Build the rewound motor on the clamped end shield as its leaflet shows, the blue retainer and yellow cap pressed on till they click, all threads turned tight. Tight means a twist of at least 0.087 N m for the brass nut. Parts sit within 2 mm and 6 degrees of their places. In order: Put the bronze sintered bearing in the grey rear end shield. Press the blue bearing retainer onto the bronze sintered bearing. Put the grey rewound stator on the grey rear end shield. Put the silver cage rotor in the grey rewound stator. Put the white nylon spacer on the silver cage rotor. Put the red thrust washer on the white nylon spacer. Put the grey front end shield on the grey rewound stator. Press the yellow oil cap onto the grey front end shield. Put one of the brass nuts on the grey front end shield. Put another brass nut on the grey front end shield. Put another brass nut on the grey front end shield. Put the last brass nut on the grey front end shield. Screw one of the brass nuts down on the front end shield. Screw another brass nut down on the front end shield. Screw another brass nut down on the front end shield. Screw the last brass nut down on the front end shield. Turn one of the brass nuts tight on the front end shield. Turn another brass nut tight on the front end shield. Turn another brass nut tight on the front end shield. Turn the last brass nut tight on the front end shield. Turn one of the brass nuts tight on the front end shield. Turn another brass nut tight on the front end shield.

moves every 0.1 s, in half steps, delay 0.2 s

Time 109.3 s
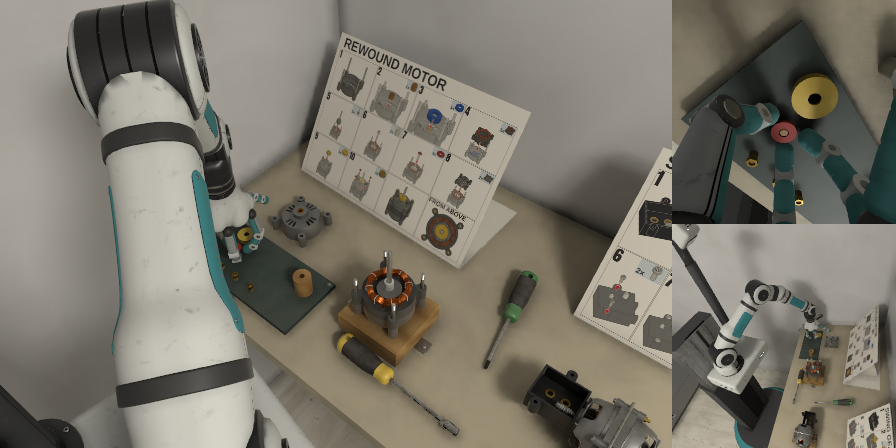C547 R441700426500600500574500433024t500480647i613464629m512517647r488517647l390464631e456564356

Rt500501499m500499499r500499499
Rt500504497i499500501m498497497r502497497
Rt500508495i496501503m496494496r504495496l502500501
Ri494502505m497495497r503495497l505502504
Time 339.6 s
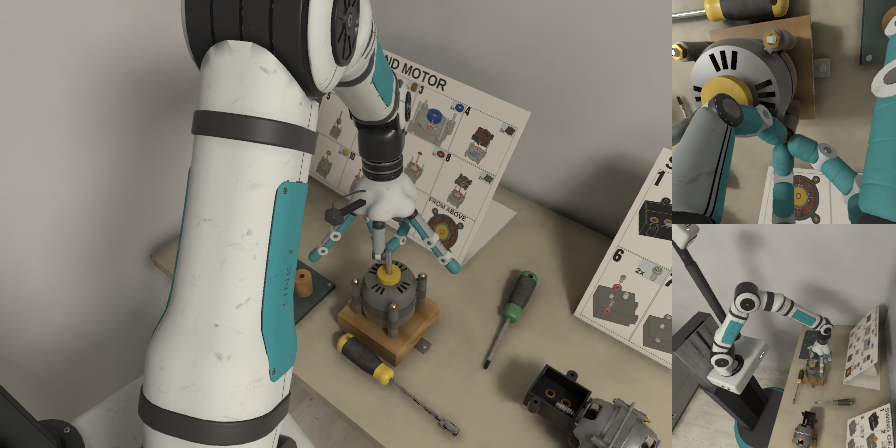C547 R510676397502597478522521595005t500490633i608465633m507509633r493508633l390464632e488545339

R500500497500504500500i494502504l506502504
R500500497501526494500i494502504l506502504
R500500497501550489500i494502504l507502504
R499500498501560486500i493502504m488485483l507502504
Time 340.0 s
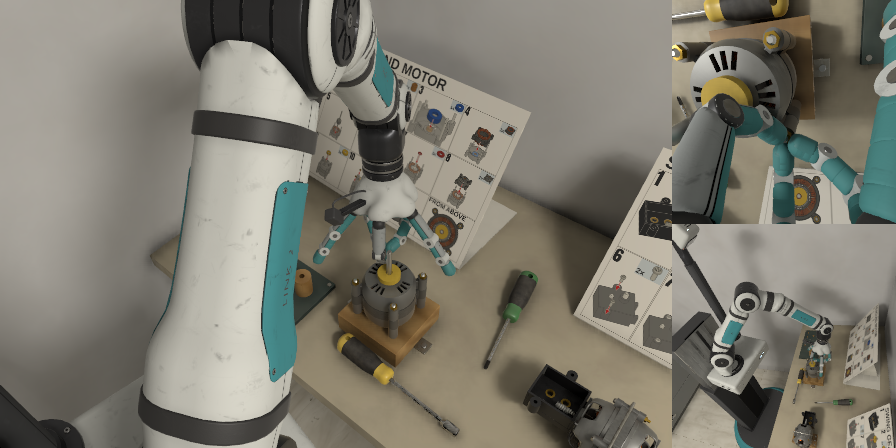C547 R510676397501597478523521595005t500490633i601467638m507509633r494508633l398467638e488545339

R499500498501562486500
R499500498501564486500i495502502m487485483l505502503
R499500498501560486500t500515487m490488488r508489489l503501501
R499500498501536492500t500505496i501500500m496496496r503496496l499500500
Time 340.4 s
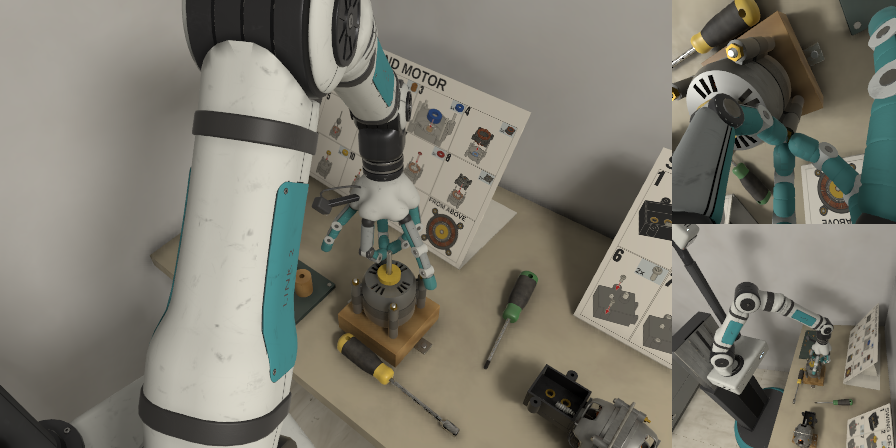C547 R510676397501597478562517577005t500490633i594469643m508509633r494508633l406469643e488545339

Rt500499500i503499499m500501500r500501500l497499498
Rt500499500r499501500
Rt500498500m501502500
Rt500498500r499502500
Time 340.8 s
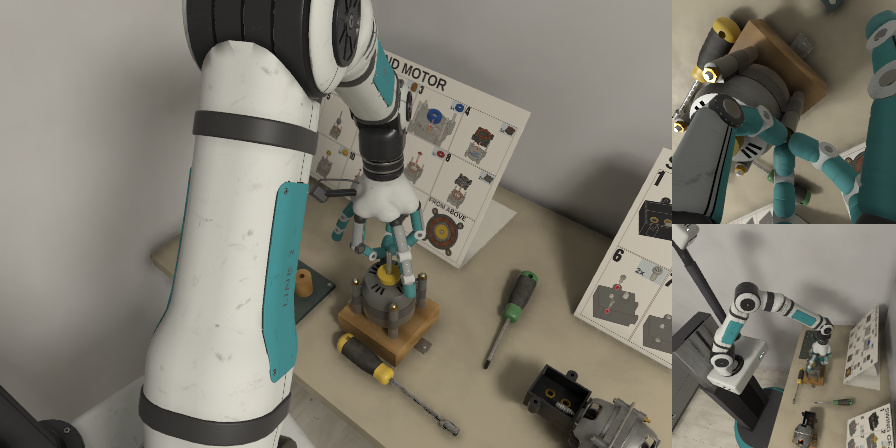C547 R510676397501597477582512557005t500490633i594470643m508508633r494508633l406470643e488545339

Rt500497500m502503500r498503500
Ri505498497l496498498
R500498497501494502500i511496492m500501500l490497494
R500498497499462508500i512496491l488496492
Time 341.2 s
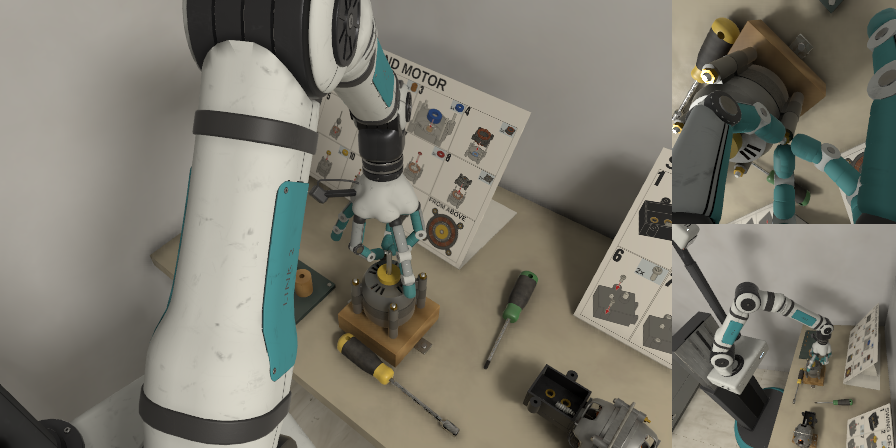C547 R510676397501597477582512557011t500487633i594469643m509511633r493511633l405469642e488546339

R500498497498426517500i512496491m499500500l488496491
R499498498499410521500l491497493
R500498497498414520500t500502500i506498495m498499500r501498500l494498495
R500498497499446511500t500505500m496496500r503496500
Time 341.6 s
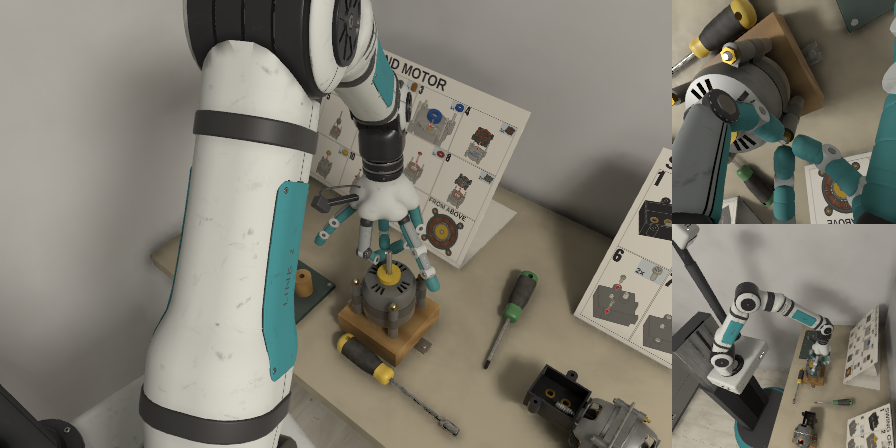C547 R510676397501597477553519583012t500486633i609465633m509511633r492512633l391464633e488546339

Rt500505500r503496500
Rt500501499m500500499r503495499
Rt500502498m498497497r502498498
Rt500509493i497501503m494492493r505493493l502501502
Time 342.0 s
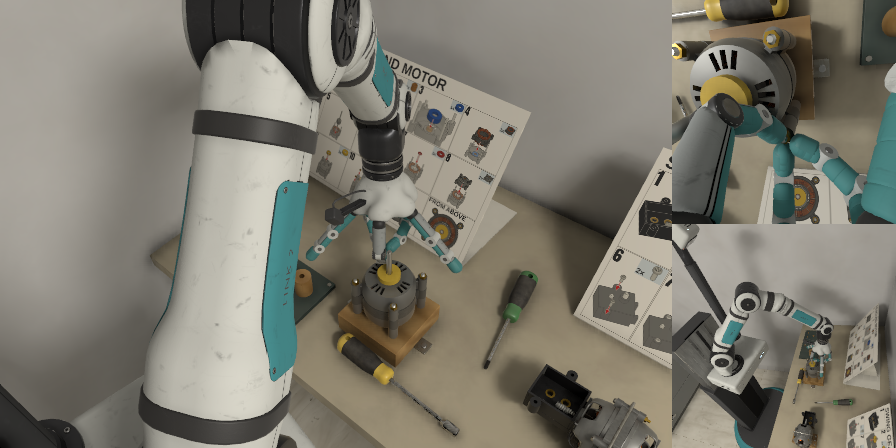C547 R510676397502597477522522595007t500489633i613463629m508510634r493509634l387463629e488546339

R499498496t500515488i494502505m490487489r509488488l504502504
Rt500516487i494502505m490486488r508489489l506502505
Rt500514488i494502505m492489490r508490490l506502505
Rt500516486i494502505m491488488r509488488l506502505
Rt500517483i494502505m490486486r510487486l506502505
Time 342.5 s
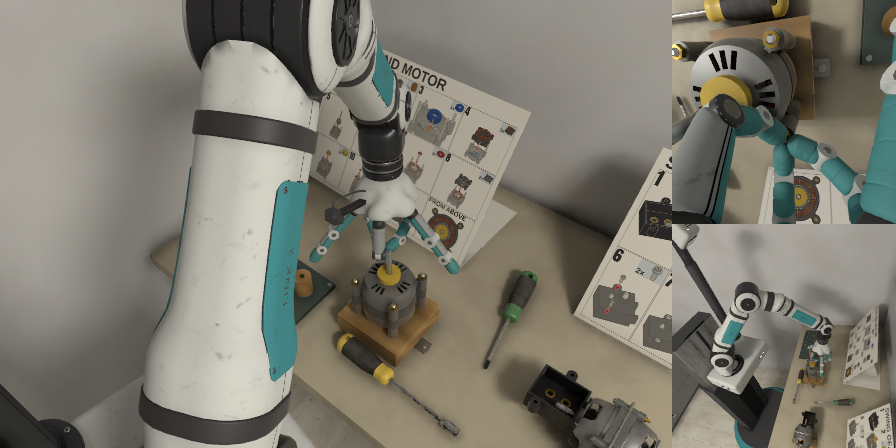C547 R510676397502597477522522595004t500490633i607465634m507509633r494508632l392465634e488545339

Rt500519481i494502504m489485484r510485484l506502505
Ri495502503
hold
Ri495502503
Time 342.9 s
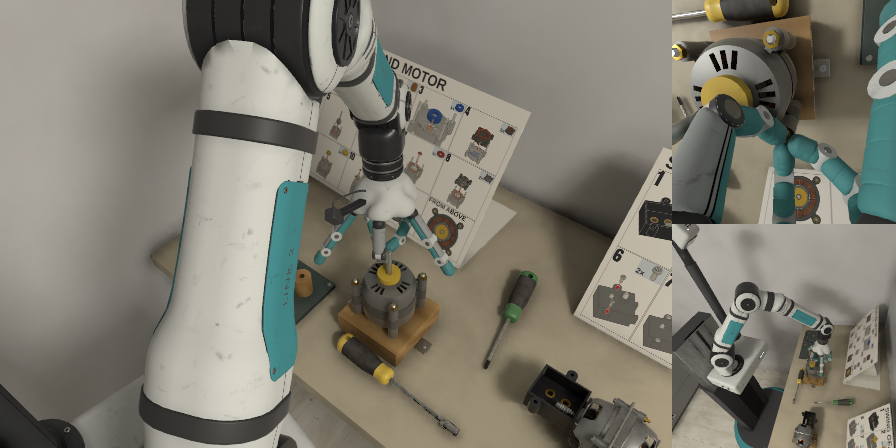C547 R510676397502597477522522595004t500490633i600468640m507509633r494508633l399467639e488545339

Ri494502503
hold
Ri496501502
Ri496501502
R499500496500514497500
R499500496501538492500
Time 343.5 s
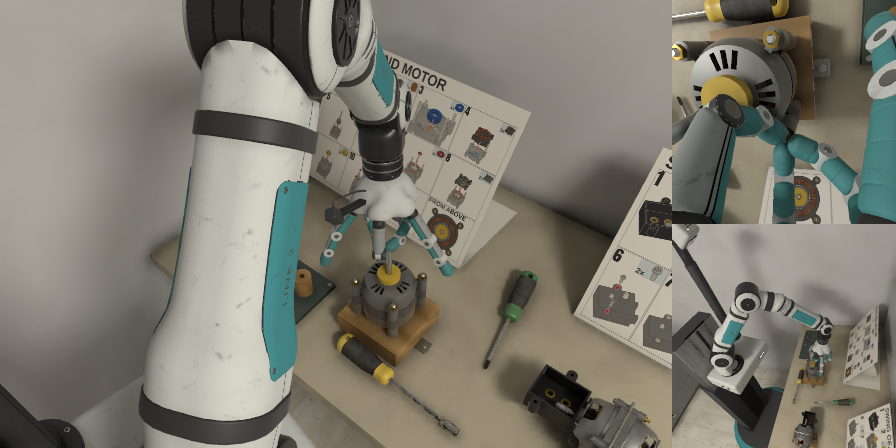C547 R510676397502597477522522595004t500490633i592470644m507509633r494508633l400468640e488545339

R499500496503556487500
R499500498501562486500
R499500498501564486500
R499500498501562486500
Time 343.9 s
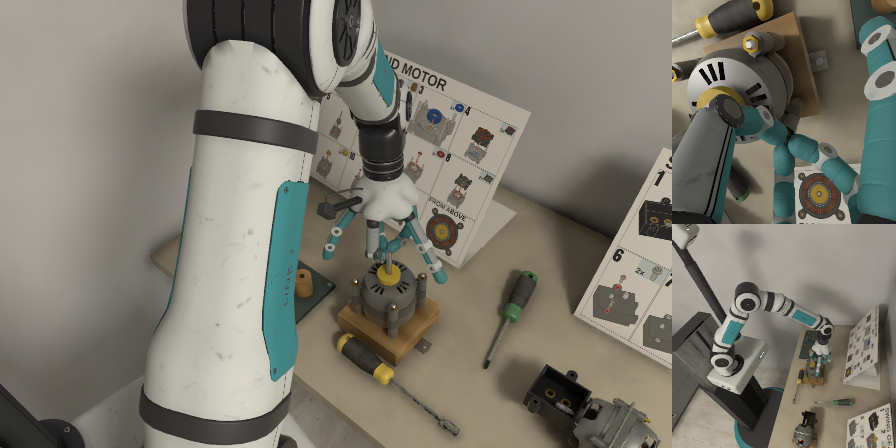C547 R510676397501597478546519586005t500490633i589471645m507509633r495508633l400468640e488545339

R500500497501548489500
R500500497501524494500
hold
Rm488486485
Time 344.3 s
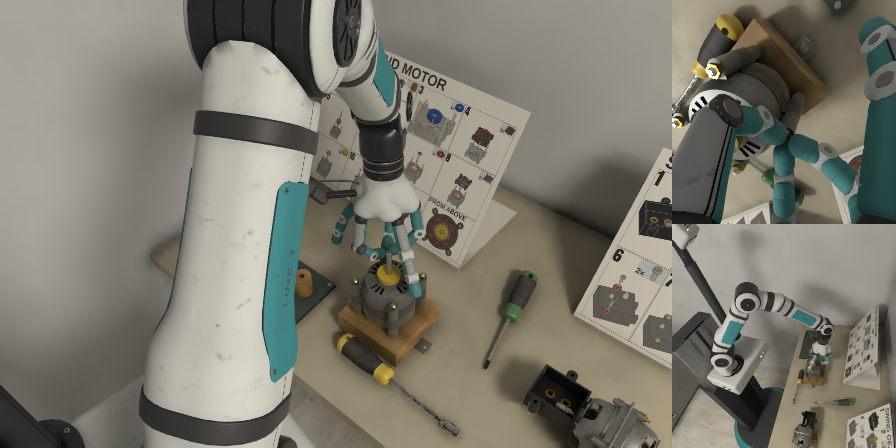C547 R510676397501597477580513559005t500490633i589471645m507509633r494508633l400468640e488546339

R499500498502500499500
hold
hold
R500498497500500500500
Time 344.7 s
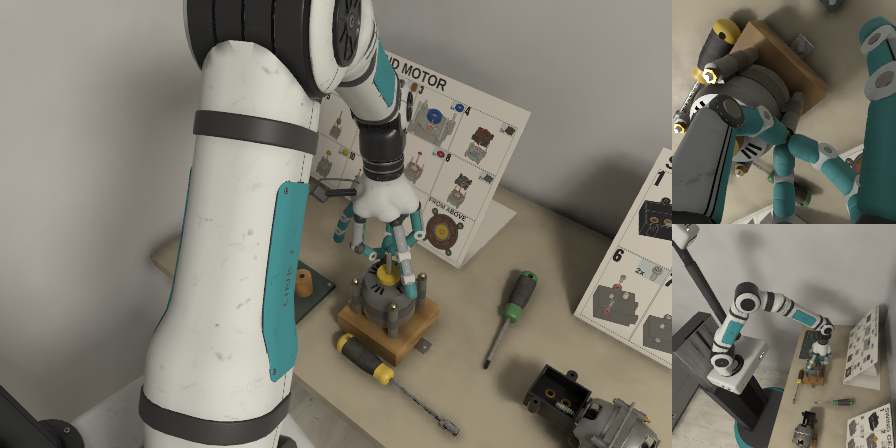C547 R510676397501597477582512556005t500490633i589471645m507509633r494508633l400468640e488545339

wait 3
Rt500512489m492491492r506490491
Rt500502499m498498499r501498499
Rt500499500m500501500r500501500
Rr500501500
Rt500499500m501501500r499502500
Rt500498500m501501500
Rt500496500i504499498m502502500r498503500l498499498
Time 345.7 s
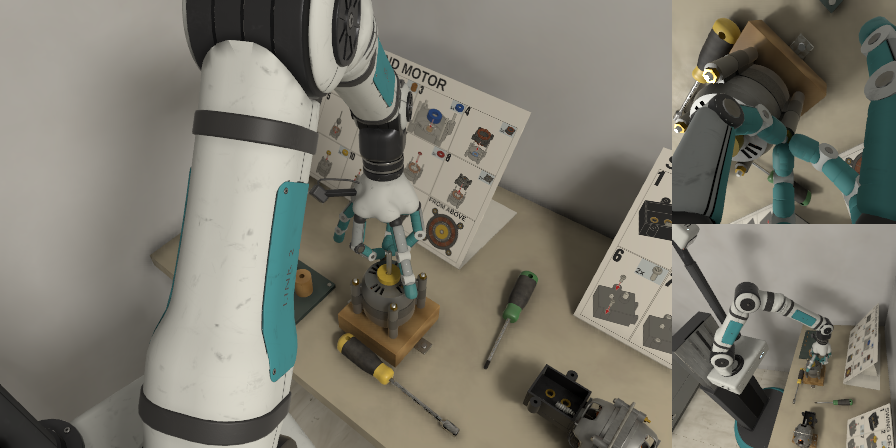C547 R510676397501597477582512556006t500489634i589471645m508510633r494508633l400468640e488545339

Ri511497494m501502500l494498496
Ri513496492l492497494
Rt500500499i513496492l491497493
R499498498500484503500i512496491m499500499l493498494
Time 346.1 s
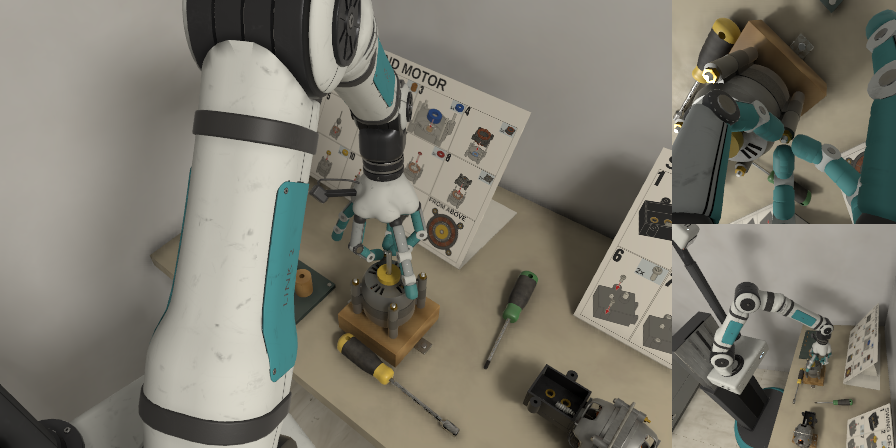C547 R510676397501597477582512556012t500485634i596469642m509511633r492511633l397467638e488545339

R499500498499448511500i509497492l495498495
R499500498500420518500i506498494l497499497
R500498497499410521500i504498496l496499496
R500498497500422518500t500503500i503499498m499498500r502497500l497499497
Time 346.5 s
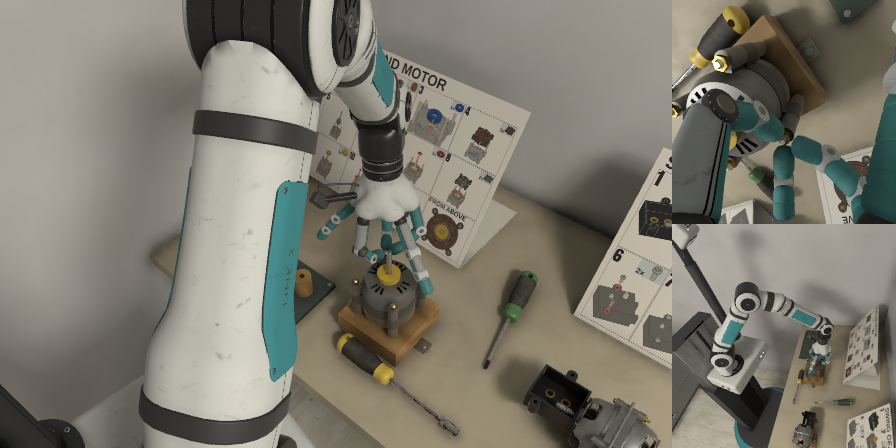C547 R510676397501597477563517576012t500486633i609465632m508512633r491512633l391464632e488546339

R500498497499458508500t500505500m497496500r503496500l497499497
Rt500505500r503496500
R500498497500500500500t500505500m500500499r504495500
Rt500506496i499500501m497496496r504495496l498499498
